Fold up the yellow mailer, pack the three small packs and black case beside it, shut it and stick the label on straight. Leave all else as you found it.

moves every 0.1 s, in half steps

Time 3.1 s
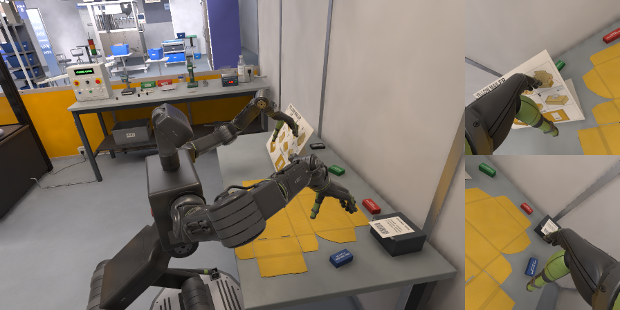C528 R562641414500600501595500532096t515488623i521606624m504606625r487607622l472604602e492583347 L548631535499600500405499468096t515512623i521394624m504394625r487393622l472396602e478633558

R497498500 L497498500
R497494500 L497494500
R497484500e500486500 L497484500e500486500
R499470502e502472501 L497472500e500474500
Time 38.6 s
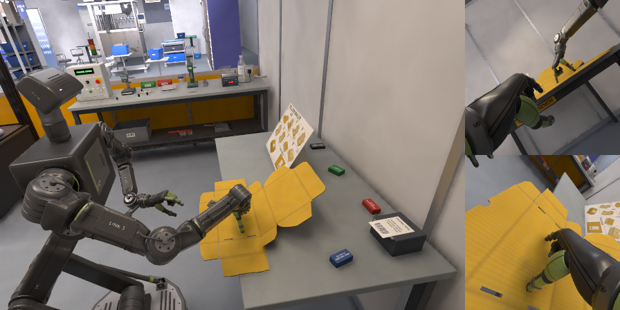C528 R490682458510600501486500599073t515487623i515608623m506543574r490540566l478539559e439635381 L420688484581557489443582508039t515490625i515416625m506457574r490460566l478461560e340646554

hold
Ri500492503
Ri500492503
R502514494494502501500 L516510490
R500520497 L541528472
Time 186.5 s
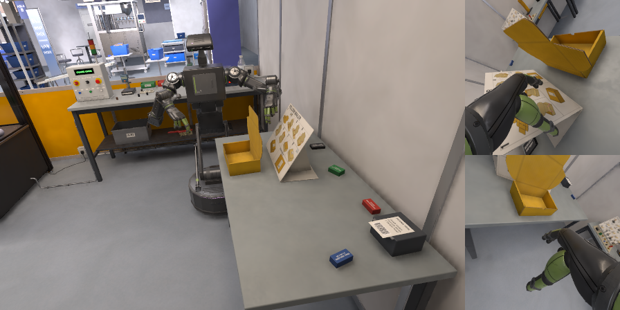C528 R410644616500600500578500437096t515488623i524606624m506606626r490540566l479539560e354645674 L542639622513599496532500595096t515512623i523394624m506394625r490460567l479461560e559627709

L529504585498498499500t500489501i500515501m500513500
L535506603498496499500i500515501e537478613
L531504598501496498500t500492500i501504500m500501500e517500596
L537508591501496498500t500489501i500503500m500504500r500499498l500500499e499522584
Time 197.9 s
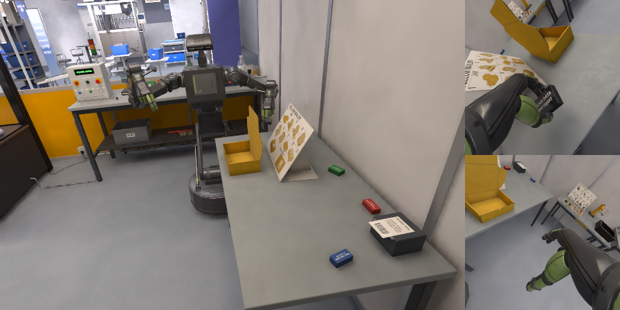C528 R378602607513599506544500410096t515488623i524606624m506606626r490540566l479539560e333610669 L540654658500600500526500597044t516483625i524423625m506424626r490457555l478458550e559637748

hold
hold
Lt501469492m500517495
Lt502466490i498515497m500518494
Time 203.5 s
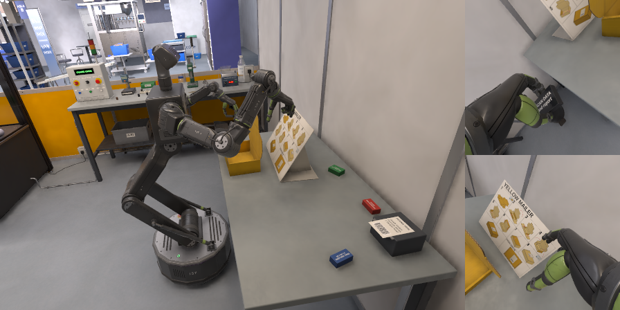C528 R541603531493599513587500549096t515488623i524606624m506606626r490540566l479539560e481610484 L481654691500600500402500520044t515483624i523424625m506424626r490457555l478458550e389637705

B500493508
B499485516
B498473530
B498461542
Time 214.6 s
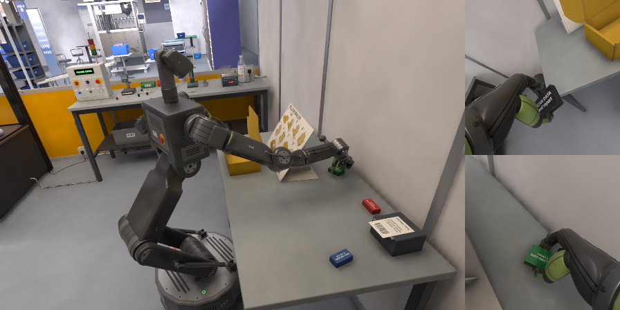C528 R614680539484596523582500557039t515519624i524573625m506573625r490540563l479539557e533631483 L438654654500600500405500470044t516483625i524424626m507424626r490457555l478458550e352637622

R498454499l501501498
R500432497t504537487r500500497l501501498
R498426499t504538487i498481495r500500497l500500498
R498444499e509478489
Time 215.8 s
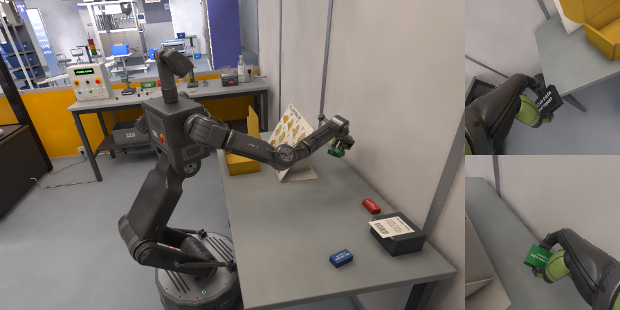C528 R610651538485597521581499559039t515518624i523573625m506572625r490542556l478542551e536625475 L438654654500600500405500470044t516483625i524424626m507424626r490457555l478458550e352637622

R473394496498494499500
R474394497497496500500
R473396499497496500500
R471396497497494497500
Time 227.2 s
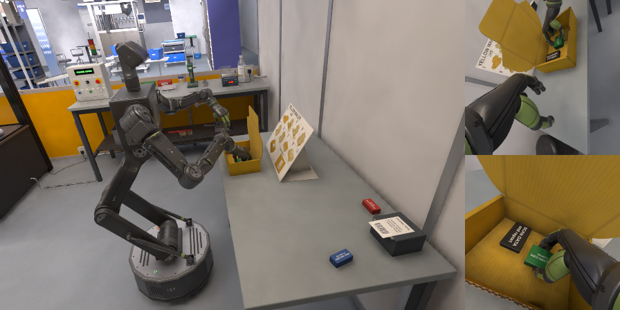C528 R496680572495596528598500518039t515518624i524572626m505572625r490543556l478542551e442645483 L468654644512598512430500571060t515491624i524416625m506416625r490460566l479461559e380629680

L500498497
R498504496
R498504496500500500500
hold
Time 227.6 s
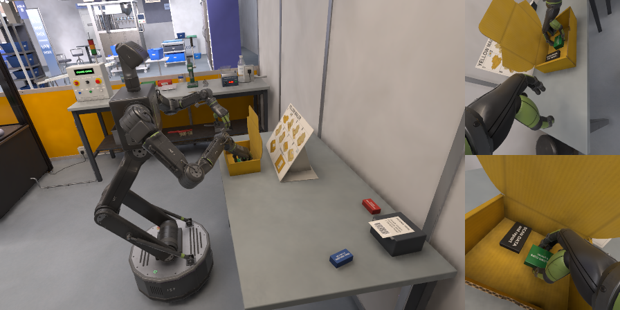C528 R496680572495596528599500517039t514518624i524572626m505572625r490543556l478542551e442645484 L468654644512598513430500571060t515491624i524416625m506416625r490460566l479461559e381629680

Rt502520496i499490498m500490497 L501472493499494502500
Rt499500500i500499500m500499500 L502430481496484502500
R498490496t500498500i500502500m500502500 L504398473495478503500
R498464496t500497500i500505500m500504500 L505390468493474505500
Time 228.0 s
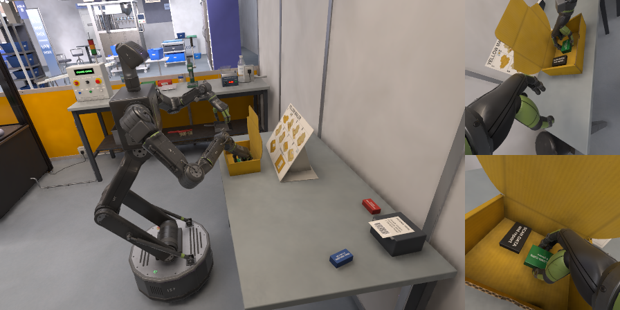C528 R496680572495596527599500517042t514516624i524573626m505573625r490543556l478542551e442645484 L469645641510599511424500565060t515491624i524416625m506416625r490460566l479461559e387626680

R497436497t501493500i500509500m500509500r500499502l500499501 L505388468493474505500
R494420498t501494500i500508500m500509500r501497503l501497503e526474500 L502390468493474505500e583470487
R489414491500498500500t501497500i500504500m501505500r500498506l500498504e528468494 L502390468493472505500e585460484
R485410477497492500500t500501500m501501500r500499504l501498506 L504390467493472505500e573434495
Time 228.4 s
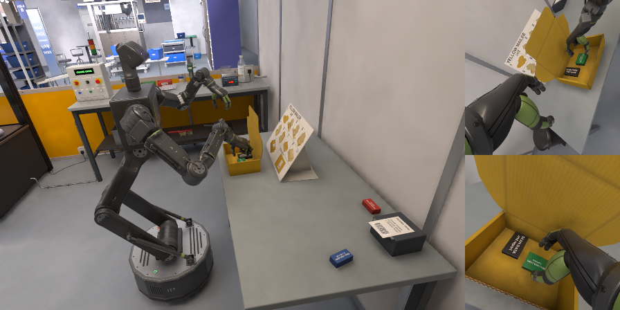C528 R495666572496596527599500517057t515510624i524582626m506582625r490541558l478540553e447640483 L470621635505600508413500549060t515491624i524416625m506416625r490460566l479461559e403619678

R480416458496484499500t500502500r500500503 L505390468495472503500e562404504
R477428440491476498500t500502500m500499500r500500502l501500504 L505390468493472502500e547392505
R476440429490470497500r500500502 L504388467492472504500e544390497
R475442426490468497500r500500502l500500502 L502388468490472502500e536390491
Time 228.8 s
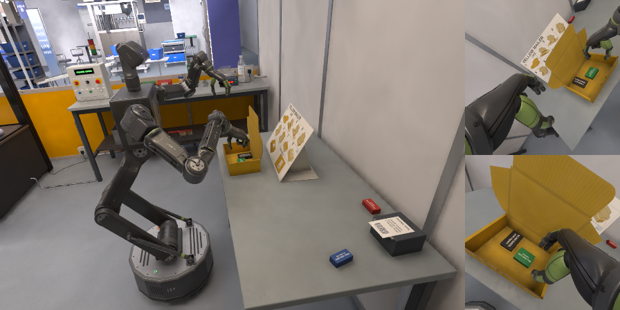C528 R490649560494598521594499533055t515512624i524582626m506582625r490540563l479539558e449631472 L472595628500600503404499527060t515491624i524416625m506416625r490460566l479461559e415597678

R475444423491468498500r500500502 L502414476494478501500
R476442424490468497500r500500502e489472460 L500456487e507456495
R480456442491474498500r500500502e485464449
R489480473 L497498503
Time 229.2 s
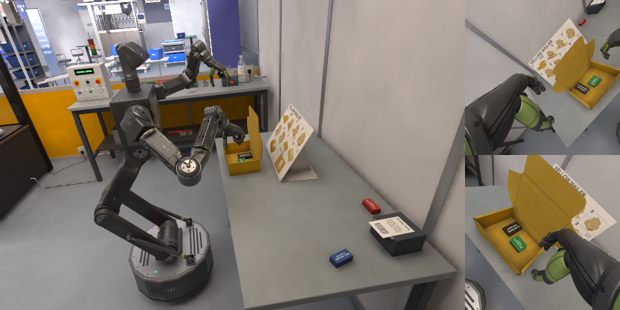C528 R485638544492599512585500553054t515512624i524581626m506581625r490540565l478539560e446623459 L472584624499600501402499517060t515491624i524416625m506416625r490460566l479461559e417585677

R498492493 L497496503498500499500
L499500502
hold
hold
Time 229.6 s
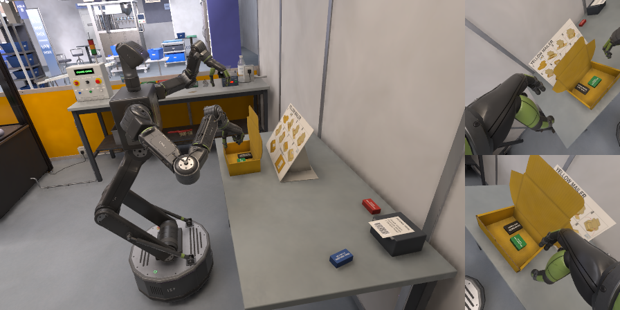C528 R485638544492599512584500554054t515512624i524581626m506581625r490540566l478539560e445621458 L472584625500600500402500517060t515491624i524416625m506416625r490460566l479461559e417585677

hold
B503494495
B509483487
B516470477
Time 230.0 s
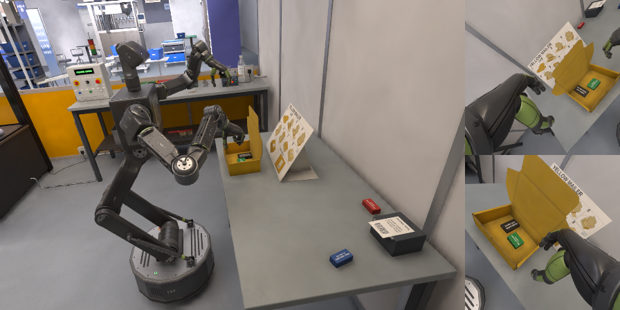C528 R487637538493599511585500552054t515512624i524581626m506581625r490540566l478539560e446621454 L476584620500600499402501520060t515491624i524416625m506416625r490460566l479461559e421585674

B521460469
B525452463
B527447460
B528444458
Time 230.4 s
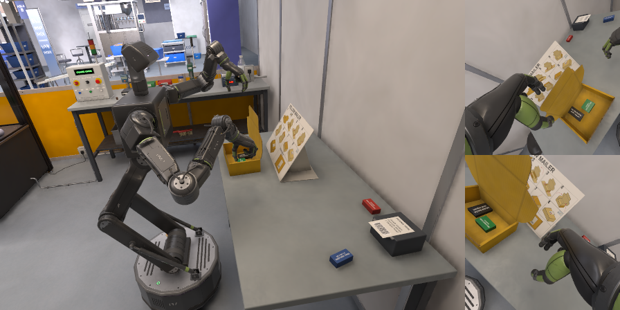C528 R498638509493599513590501543054t515512624i524581626m506581625r490540566l478539560e447621428 L495584590500600500404500529060t515491624i524416625m506416625r490460566l479461559e447585649

B527445458
B525449461
B521457466
B517466473
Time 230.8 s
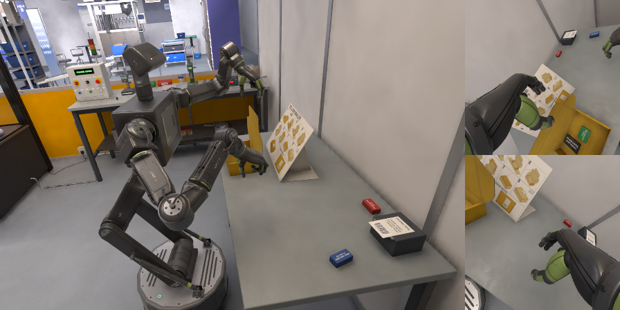C528 R505638471495599514595500531054t515512624i524581626m506581625r490540566l478539560e446621401 L513584552500600500409500541060t515491624i524416625m506416625r490460566l479461559e470585621

B512477482
B506489492
B505494495
B511490489
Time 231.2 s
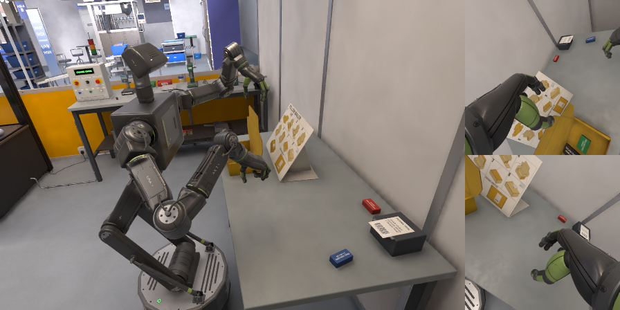C528 R506637464496599513596500529054t515512624i524581626m506581625r490540566l478539560e445621392 L516584545500600500410500544060t515491624i524416625m506416625r490460566l479461559e477585611

B520479480
B529469471
B536461465
B540456460
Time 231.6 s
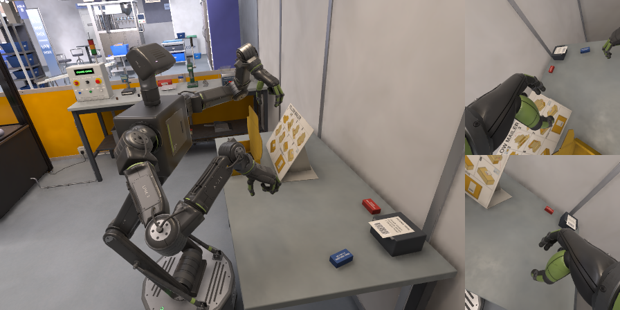C528 R514638438497599514598500520054t515512624i524581626m506581625r490540566l478539560e445621375 L531584518500600500415500552060t515491624i524416625m506416625r490460566l479461559e496585590

B542454458
B542455458
B539458461
B534462465
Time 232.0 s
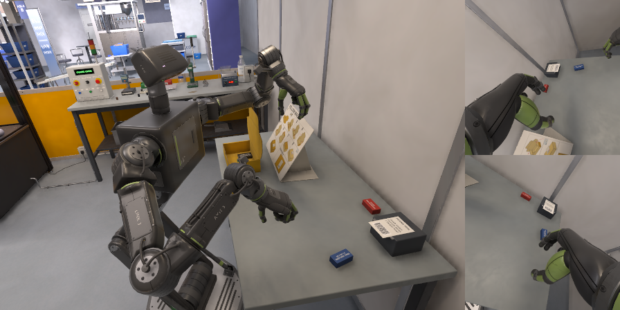C528 R519638407498599514600501509054t515512624i524581626m506581625r490540566l478539560e444621350 L545584485500600500421500561060t515491624i524416625m506416625r490460566l479461559e520585557

B528470472
B520478480
B511489489
hold
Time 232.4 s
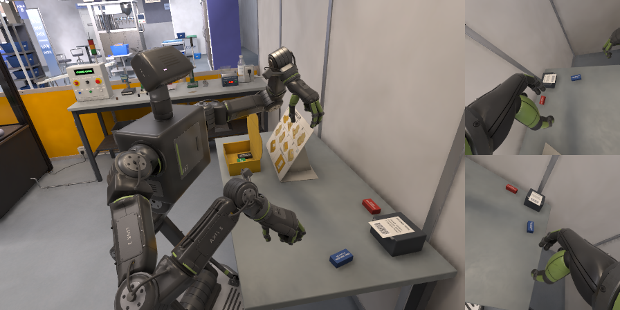C528 R520638388499599515600500502054t515512624i524581626m506581625r490540566l478539560e442621336 L551584464500600501425500566060t515491624i524416625m506416625r490460566l479461559e531585539

R498494512498500499500
hold
R501500496
hold
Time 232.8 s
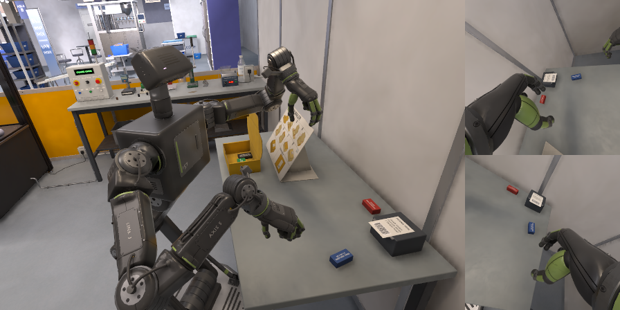C528 R520637390500599514600500503054t515512624i524581626m506581625r490540566l478539560e442621337 L551584466500600500425500566060t515491624i524416625m506416625r490460566l479461559e531585539

hold
hold
hold
hold
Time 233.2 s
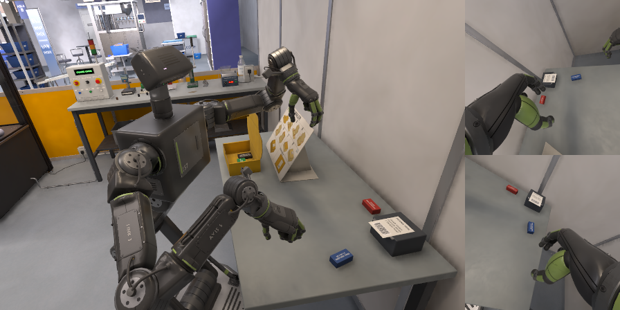C528 R520638389500599514600500503054t515512624i524581626m506581625r490540566l478539560e442621336 L551584465500600500425500566060t515491624i524416625m506416625r490460566l479461559e531585539

hold
L532522482496488502500t500498501i500501501m500501500e499498502
L568548467495478503500e503508493
L583558462492474504500i500501500e509520479
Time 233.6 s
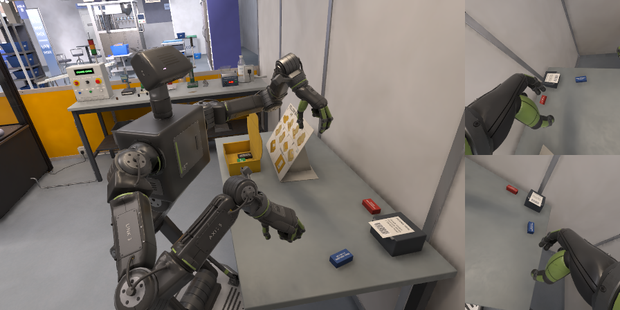C528 R520637389500599514600500503054t515512624i524581626m506581625r490540566l478539560e442621336 L560591461498600497418500558058t515489625i524417626m506417625r490460566l479461559e532586538

L581558460492472504500
L581558460492472504500
L580558462490472502500
L579560466492472501500
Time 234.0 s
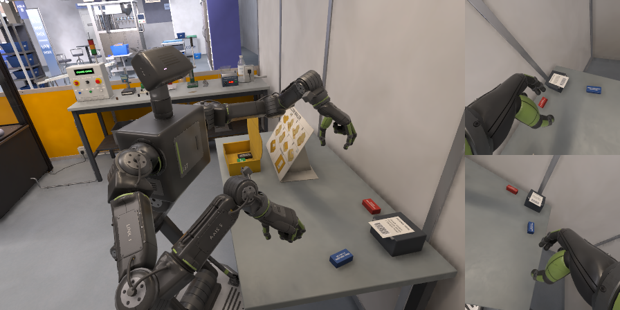C528 R521638389500599514600500503054t515512624i524581626m506581625r490540566l478539560e442621336 L576602453496600491409500542057t515489625i524417625m506417625r490460566l479461559e534591531

L578564473492472501500
L577570488492474501500
L573576502492474501500
L566582517492476501500
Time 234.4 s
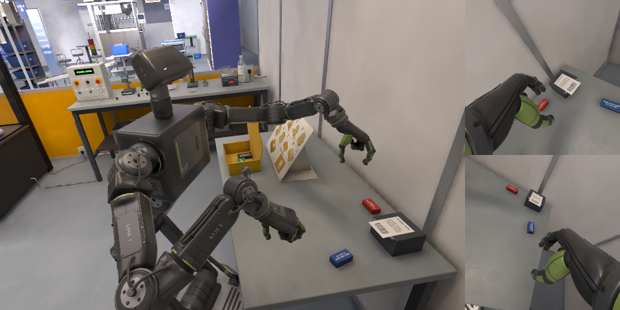C528 R520638389500599514600500503054t515512624i524581626m506581625r490540566l478539560e442621336 L594620450496599485402500522057t515489625i524417625m506417625r490460566l479461559e535598525

L561584529493478499500
L558584537493478499500
L556582535493478499500
L556584535493478499500
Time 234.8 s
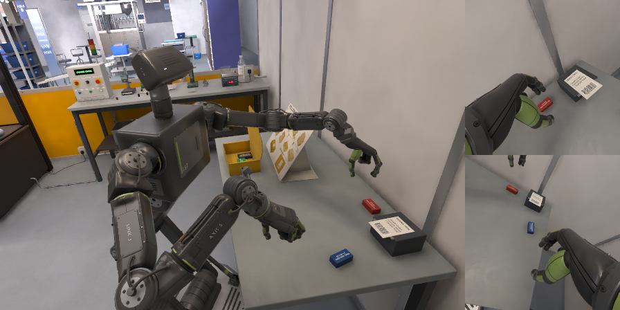C528 R520637389500599514600500503054t515512624i524581626m506581625r490540566l478539560e442621336 L607638457499598479400500506057t515489625i524417625m506417625r490460566l479461559e534606525

L556582535494480498500
L556584535494480498500
L556582535493480499500
L556582535493478499500
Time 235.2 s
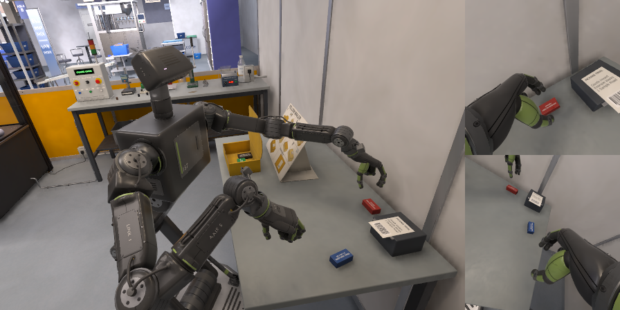C528 R520638389500599514600500503054t515512624i524581626m506581625r490540566l478539560e442621336 L620656464502597475400500491057t515489625i524417625m506417625r490460566l479461559e533613521

L552578532493480499500
L530548520496488499500
hold
L499496502500498497500
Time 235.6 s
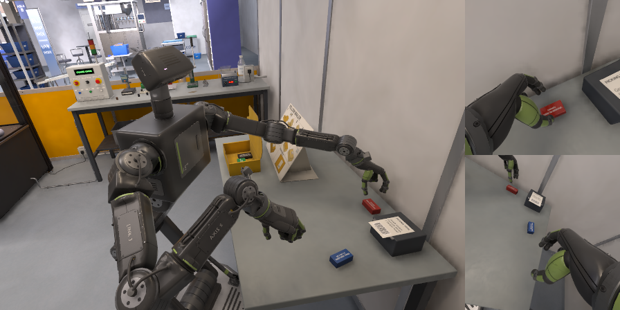C528 R521638389500599514600500503054t515512624i524581626m506581625r490540566l478539560e442621336 L626665468504596472401499484057t515489625i524417625m506417625r490460566l479461559e533615515

hold
L497498500
hold
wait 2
L498496499
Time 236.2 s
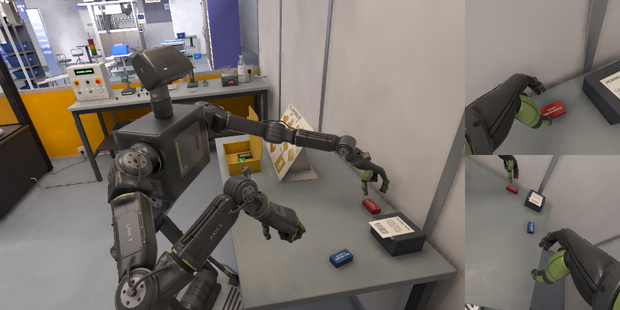C528 R520638389500599514600500503054t515512624i524581626m506581625r490540566l478539560e442621336 L626665468505596473401500484057t515489625i524417625m506417625r490460566l479461559e533616516

hold
hold
hold
L495526496
L495554493
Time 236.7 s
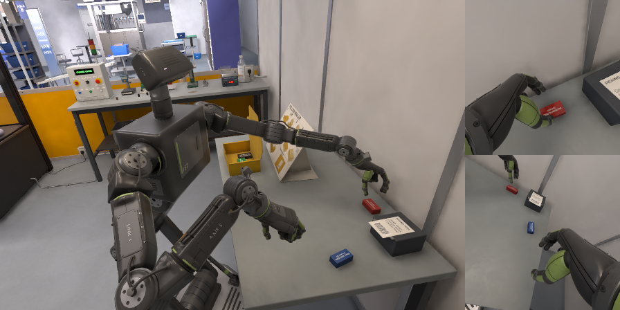C528 R520638389500599514600500503054t515512624i524581626m506581625r490540566l478539560e442621336 L626665467505596472401500484057t515489625i524417625m506417625r490460566l479461559e532616514

L495562493
L497550495
L496544499
L497538500
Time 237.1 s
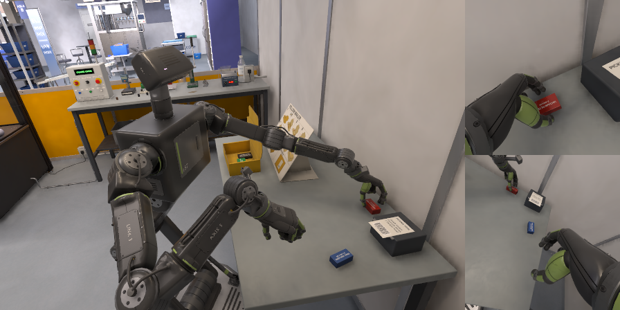C528 R520638389500599514600500503054t515512624i524581626m506581625r490540566l478539560e442621336 L626679466504596472401500484057t515489625i524417625m506417625r490460566l479461559e531620509

L497522503
L497506500
hold
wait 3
Lt500489499i500512500m500512500
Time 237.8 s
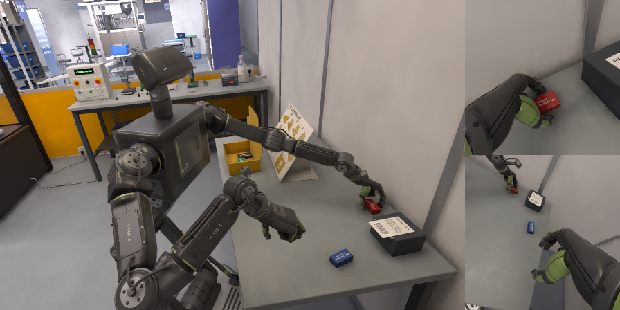C528 R520638389500599514600500503054t515512624i524581626m506581625r490540566l478539560e442621336 L626683466505596473401500484057t515489625i524417625m506417625r490460566l479461559e531621507

hold
Lt500489500i500512500m500512500
Lt500490500i500512500m500512500
Lt500491500i500505500m500507500
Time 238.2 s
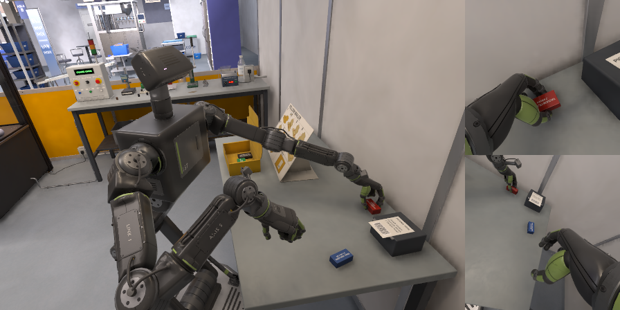C528 R520638389500599514600500503054t515512624i524581626m506581625r490540566l478539560e442621336 L626682466505596473401500484033t515478625i524430626m506430626r490460566l479461559e531621507

Lt501495499i500503499m500502499
Lt502480494i499508497m499507496r500500498l500500498
Lt504467488i498515495m499514494r500500497
L497482500t504464486i497518494m499517493l501500497
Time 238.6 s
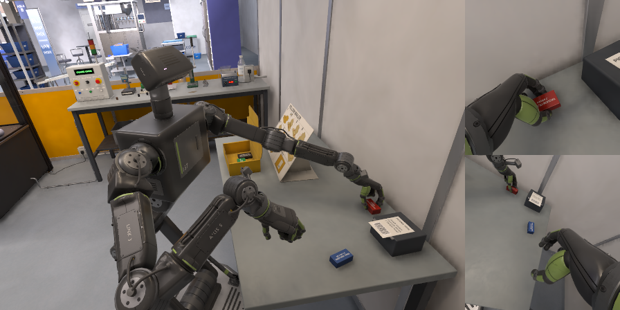C528 R520638389500599514600500503054t515512624i524581626m506581625r490540566l478539560e442621336 L626683466505596473401500484031t515476624i524431625m506431625r490460564l479461558e531621507

L497454500t504463486i497521494m499519493r500500497e506482521
L499430502t503467487i498519494m499518493r500500497l501499498
L496426502t502473491i499516496m500515495l500500498
L494442501i499515496m500513496r500500497l500500498
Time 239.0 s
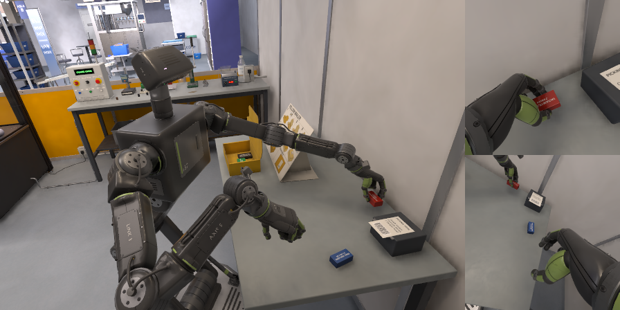C528 R520638389500599514600500503054t515512624i524581626m506581625r490540566l478539560e442621336 L626671466505596473401500484030t515476624i524431625m506431625r490460561l479460555e532617513

L497470500t502474492l500500498
Lr500499497l500499498
Lm499514495l500499498
hold
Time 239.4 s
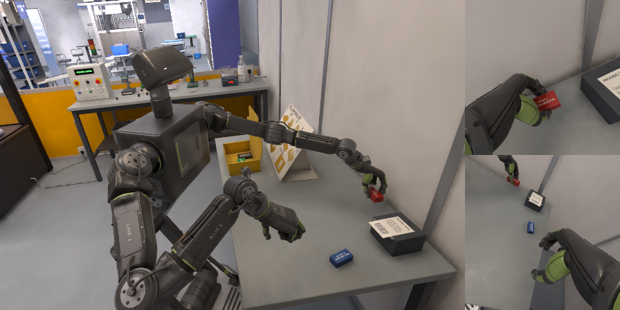C528 R520638389500599514600500503054t515512624i524581626m506581625r490540566l478539560e442621336 L626668466505596473401500484030t515476624i524432626m506431626r490460558l479460553e532616514

R519508508498496499500t500488500i500512500m500512500 Lr500499498l500499498
R559528519496486499500t500483500i500516500m500517500
R587544529493480499500i500515500
R596548531491478498500 Lr499498499
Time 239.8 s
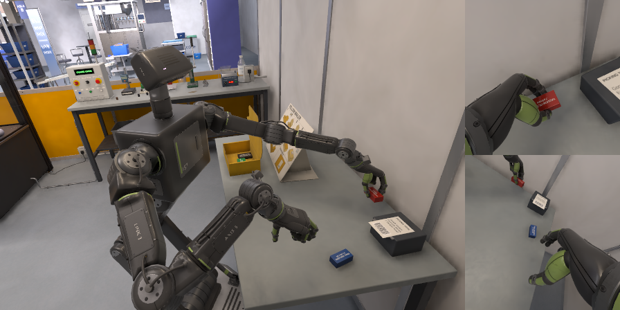C528 R531643393499599512599500511084t515497624i524596626m506596626r490540566l478539560e451624341 L626667466505596473401500484030t515477624i524432626m506431625r490459556l478458551e532616514

R596548531491478498500
R594548530493480497500t500499500m500501500
R594548530493480497500
R593546529493478497500
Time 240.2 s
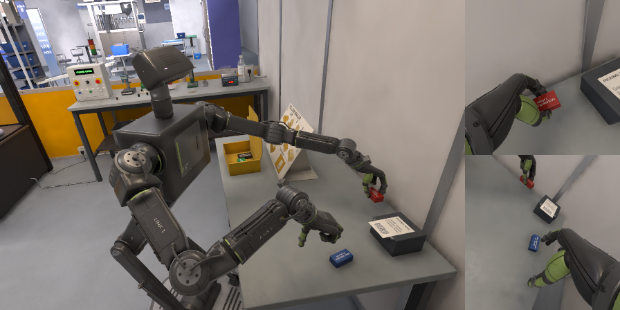C528 R553654399498600506596501527089t515495624i524599626m506599625r490540566l478539560e466626353 L626668466505596472401500484030t515477624i524432626m506431625r490457556l478458551e532616514

R594546530493478497500
R594546530492480494500
R571536524494484495500
R532516511
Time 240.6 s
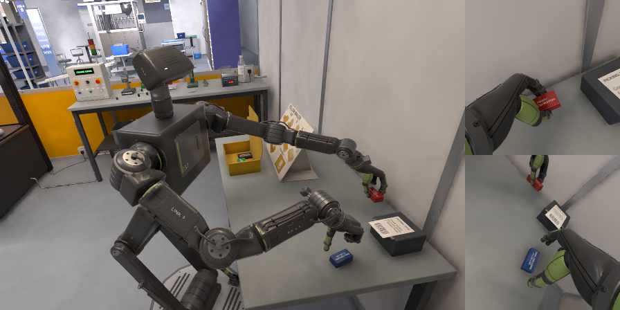C528 R572664405499600500591501541089t515495624i524599626m506599625r490540566l478539560e479623367 L626668466505596472401500484030t515477624i524432626m506431625r490457556l478458551e532616514

hold
hold
hold
hold
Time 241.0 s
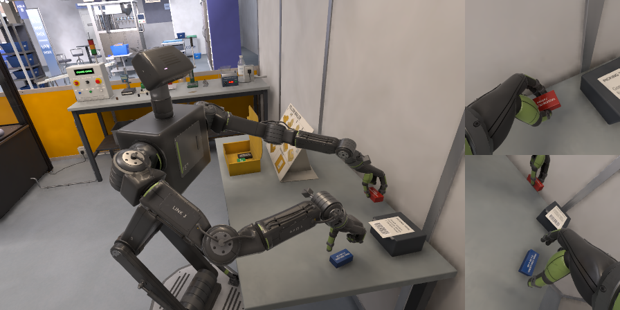C528 R573664405500600500591500541089t515495624i524599626m506599625r490540566l478539560e480623368 L626668466505596473401500484030t515477624i524432626m506431625r490457556l478458551e532616514

R500526497
R501554493
R498560493
R498550496
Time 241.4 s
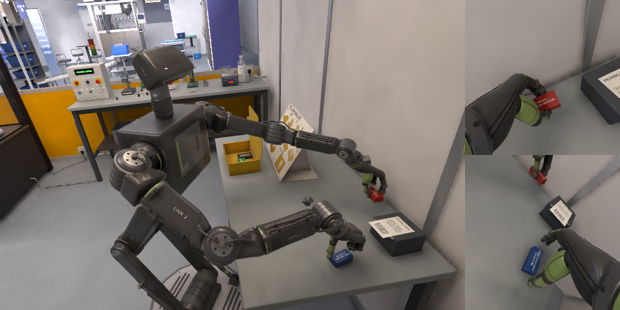C528 R573673404500600500591500541089t515495624i524599626m506599625r490540566l478539560e479626370 L626668466505596472401500484030t515477624i524432626m506431625r490457556l478458551e532616514

R498544499
R497540500
R496524499
hold
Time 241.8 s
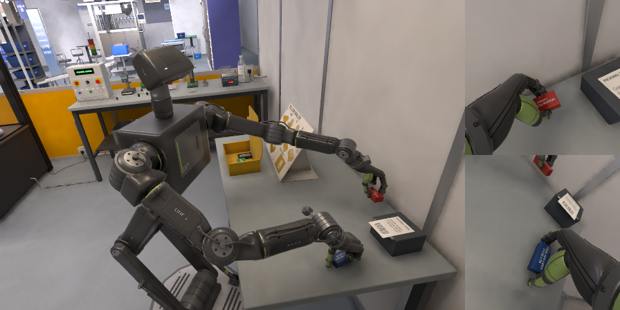C528 R573681404500600500591500541089t515495624i524599626m506598625r490540566l478539560e479629372 L626668466505596472401500484030t515477624i524432626m506431625r490457556l478458551e532616514

hold
hold
Rt500506500i500496500m500494500
Rt500512500i500490499m500488500
Rt500512500i500490499m500488500
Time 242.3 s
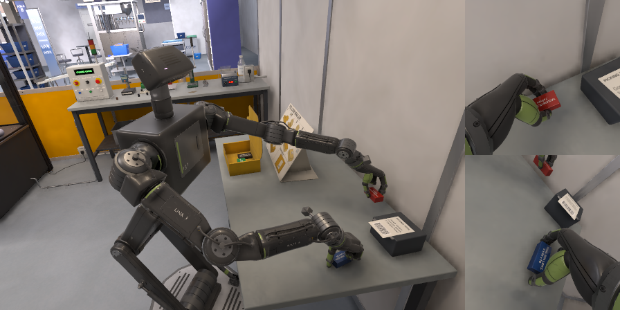C528 R573681404500600500591500541079t515500625i524594626m506595625r490540566l478539560e478629372 L626668466505596472401500484030t515477624i524432626m506431625r490457556l478458551e532616514

Rt500511500i500490500m500488500
Rt500511500i500488500m500488500
Ri499494500m500496500r500500499l501500499
Rt501525497i499489499m500490498r500500497l501500497
